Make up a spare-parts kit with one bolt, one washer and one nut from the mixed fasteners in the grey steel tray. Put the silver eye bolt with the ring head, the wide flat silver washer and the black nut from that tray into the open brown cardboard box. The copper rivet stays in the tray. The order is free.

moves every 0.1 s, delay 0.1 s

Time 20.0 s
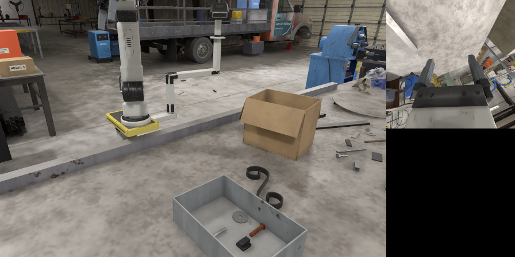C524 R438506444492589456560469427068

hold
R504506497500499500500
R511517492501498499500
R519528486502497498500
R524536482503496497500
R527541480504496496500
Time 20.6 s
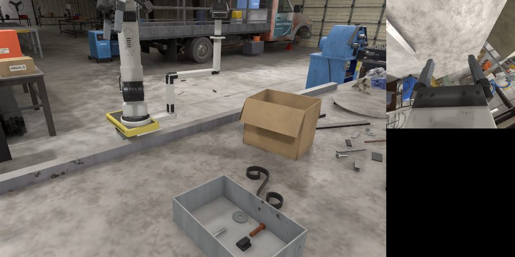C524 R442513441495590457562469428068

R529542479504497495500
R530543478503498495500
R530544478503499496500
R529544478502499496500
R529543478502500497500
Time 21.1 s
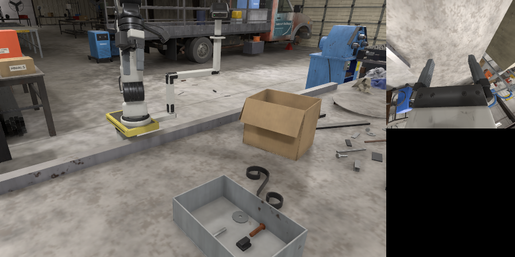C524 R457535430504593463563469429068

R528543479502501497500
R529543478
R528543478501501498500
R529543478502502497500
R528543478502502497500
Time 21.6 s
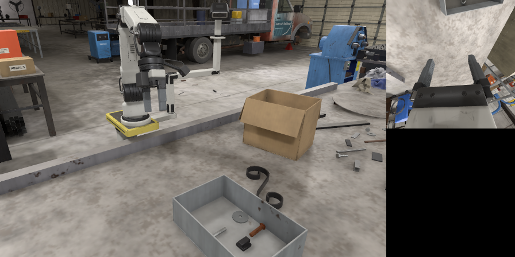C524 R472558418508594466561468427068

R528543478502502498500
R528543478502502499500
R529543479503503499500
R528544479504503500500
R528544479506502502500
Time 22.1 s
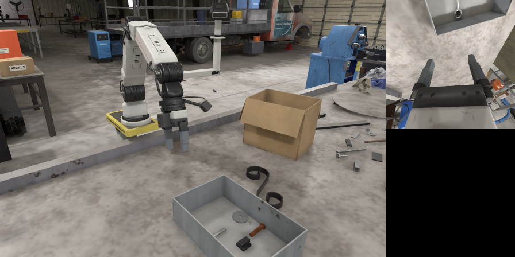C524 R487581406509595470556470423068

R527543479507502504500
R526541480508502505500
R523538483507502504500
R520533485505501503500
R516525488503500502500
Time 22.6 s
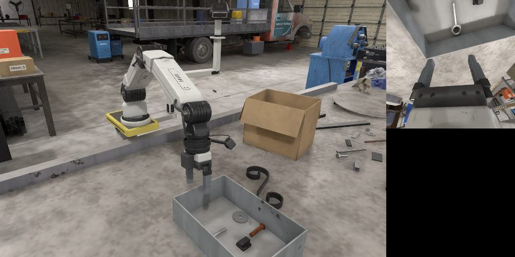C524 R501605394502598483554485417068

R512518491502500501500
R507511494
R503505497
R501501499
hold
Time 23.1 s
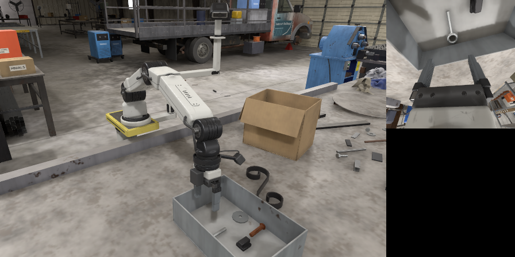C524 R506612391500599485554488417068

hold
R503510499500500500460
R506520499500499500460
R508529500500498500465
R509530499500497500500
R509531499
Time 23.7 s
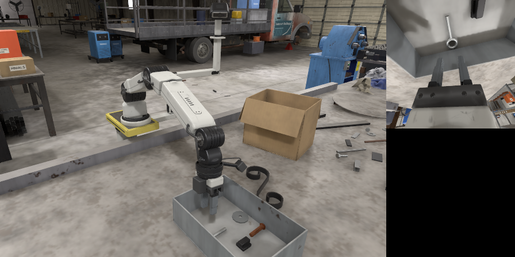C524 R508619390501599485555487418026

R509530500500498500500
R507527500
R505523500500499500500
R503519499
R503515499
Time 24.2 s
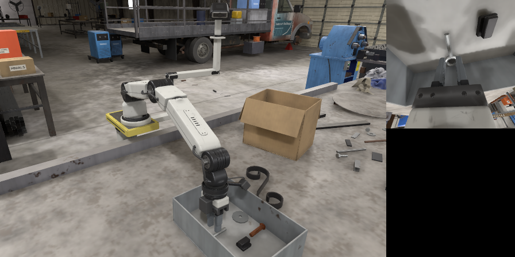C524 R512633390501599486558488419020

R502512500
R501508500
R500504500
hold
R500501500500500500480
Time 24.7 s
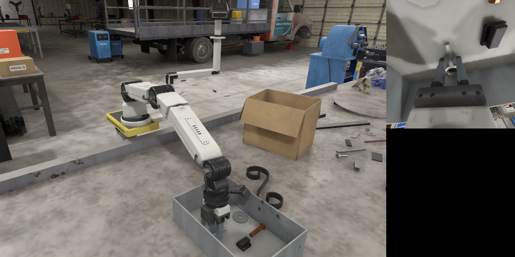C524 R513639390501599486558488420020

hold
hold
hold
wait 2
R502491503500499500500
R505481508
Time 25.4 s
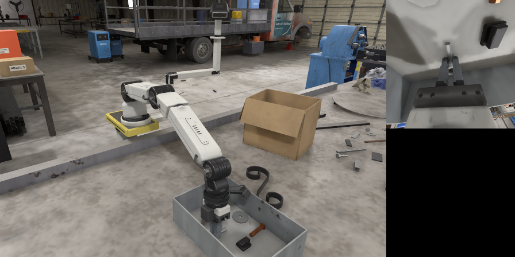C524 R513639390501599486558488420008

R510470514499499499500
R512464520499499498500
R515459527497500496500
R516458531496501494500
R518458535495500493500
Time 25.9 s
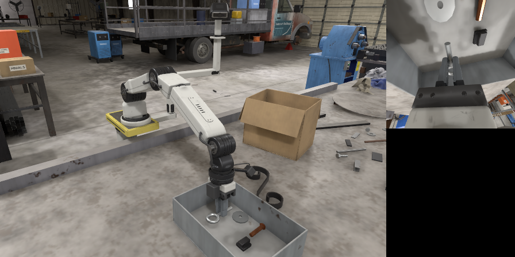C524 R518624398504599483559484421008

R519460536495501491500
R521462538495501490500
R522464539496501490500
R524467541497501491500
R525469542498501491500
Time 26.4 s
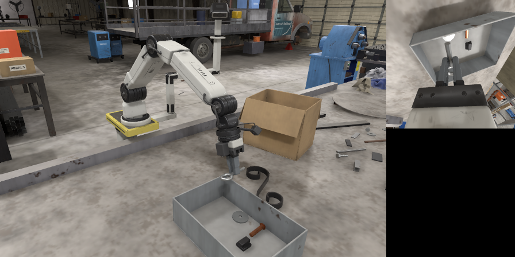C524 R529603418519595474554468422008

R525471543500500492500
R526473544501500494500
R527475545503501496500
R527476545504501497500
R527478545504500497500
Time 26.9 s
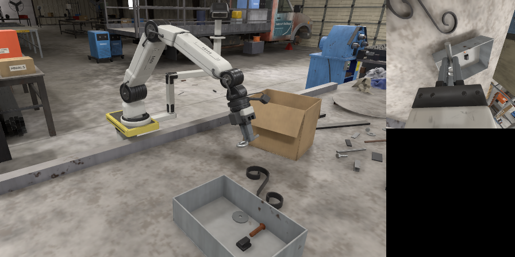C524 R543589440530591473548461421008

R528479546504500497500
R528480547505501497500
R528481547505501497500
R529483547505501497500
R529484547505500498500
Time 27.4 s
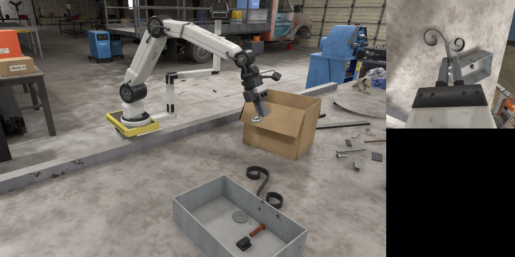C524 R558578464535591480545465418008

R530485547505500498500
R530487548505501498500
R530489549505501499500
R529491549505500501500
R529495549506500502500
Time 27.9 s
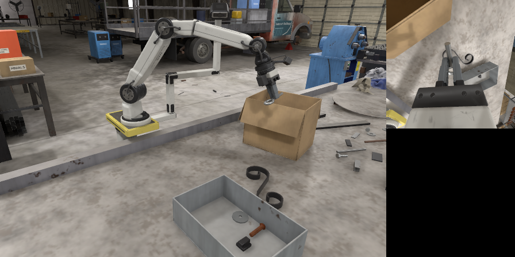C524 R574570489538592488543471414008

R530498549506500503500
R530502549506500503500
R529507548506500503500
R528515547505500504500
R526522545505501504500
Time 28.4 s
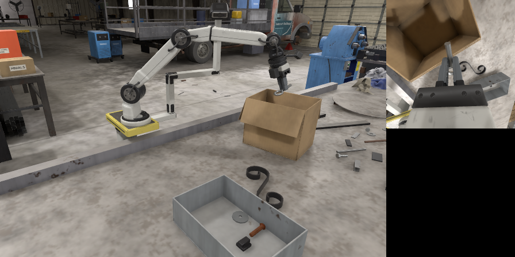C524 R590570515533594497544482412008

R523531540505501504500
R520539535504501504500
R516546528504502503500
R512550522503503502500
R508553515502502501500
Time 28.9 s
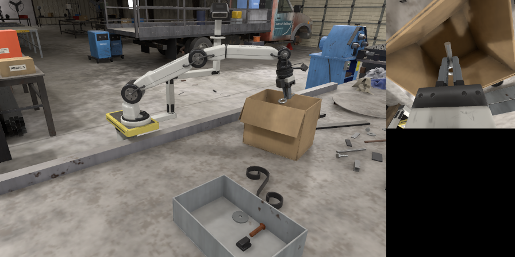C524 R602588535526596504542493410008

R505555510501501500500
R502555506
R500553504
R500547502
R500541501
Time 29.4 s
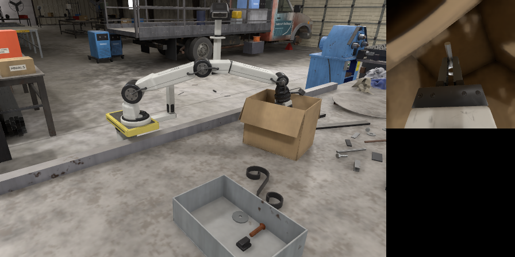C524 R605614540526596506540495409008

R499534501
R499528500
R499520500
R500513500500500500511
R500507500
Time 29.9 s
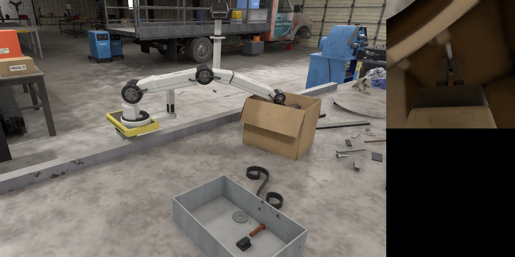C524 R604633540526596506541495409008

hold
hold
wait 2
R500487500
R501473500
R502459499
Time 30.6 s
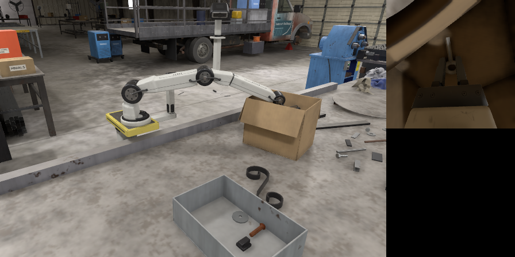C524 R604635540526596506541495409019

R503452498
R502447496
R501445493500501500500
R499446488500503499500
R496448483500505498500
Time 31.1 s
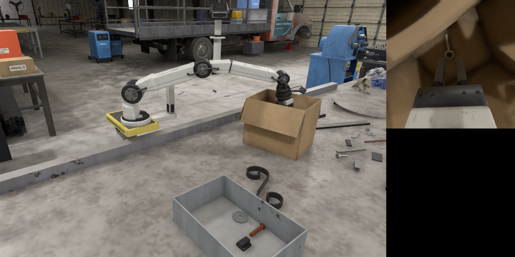C524 R605608539526596506540495409019

R491451476500506496500
R487456470500507495527
R482462465499509495500
R479468460499510495500
R477474456499511495500
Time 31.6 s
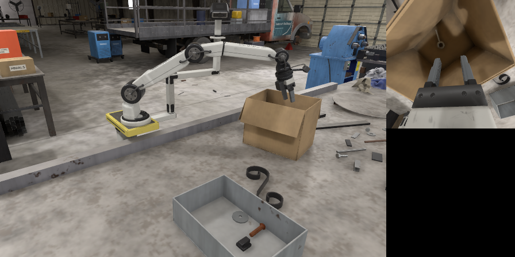C524 R600584525533594502528492404046

R475480454499511496500
R473487453499512497500
R472492452499513497500
R472497452500513498500
R471501452500513498500
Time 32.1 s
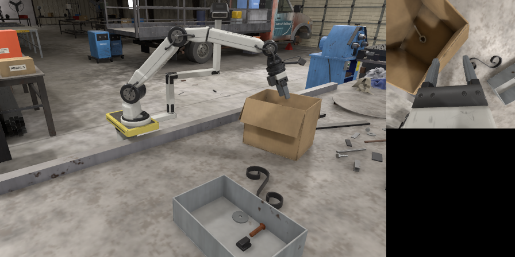C524 R586574501540591492507489401046

R471505452500513499500
R471508452501514500500
R472512452501514500500
R472514453501514500500
R471515454501513500500
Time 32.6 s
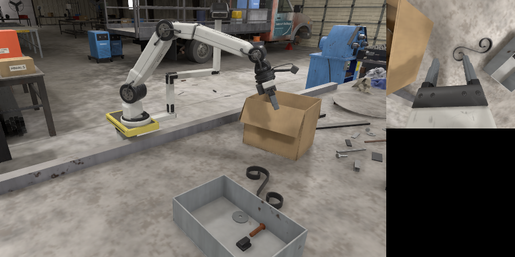C524 R572577479539591485485490402046

R472516454501513499500
R472518454501514499500
R472519454501514499500
R472520455501513499500
R472521455502513499500
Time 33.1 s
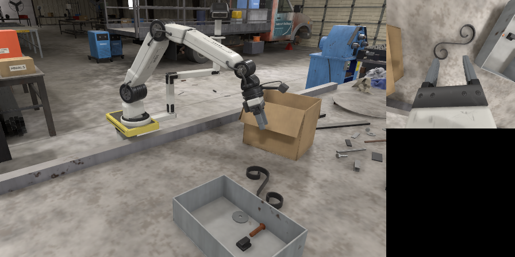C524 R556585455535591477461492408046

R473521456502513499500
R473521455501513499500
R473521456501512499500
R473522456501512499500
R474523456501512499500
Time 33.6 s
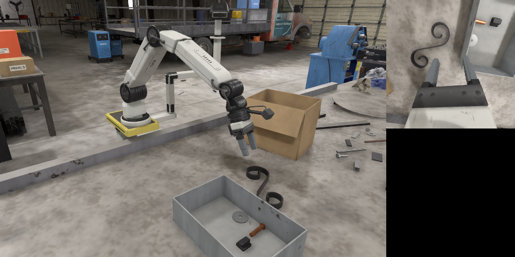C524 R540597429531591472439496421046

R474523456501511498500
R475522457501510498500
R476521459500510498500
R481519464500509499500
R485517470500507499500
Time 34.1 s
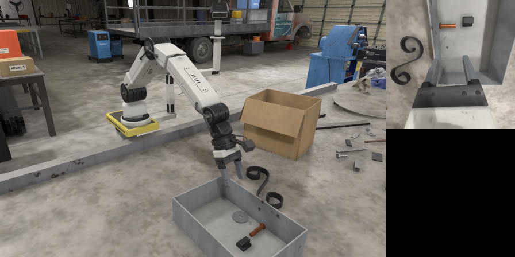C524 R526609406528590468424500435046

R490514478
R494510484500502500500
R498505491
R499502496499501500500
R500501499
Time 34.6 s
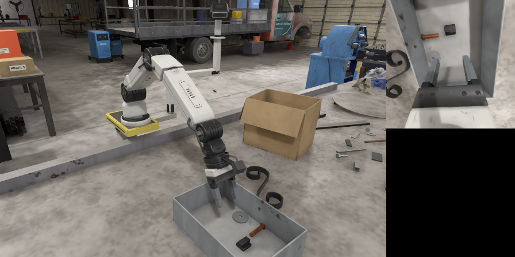C524 R521616396526590466420501440046

hold
hold
hold
R504508495
R509515489
R513521484
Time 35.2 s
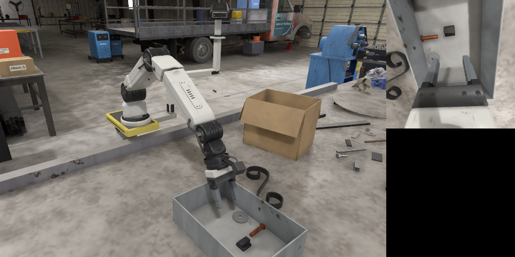C524 R521616395526590465419500441046

R514523482500501500500
R513525483
R512524484
R511521486
R509519489
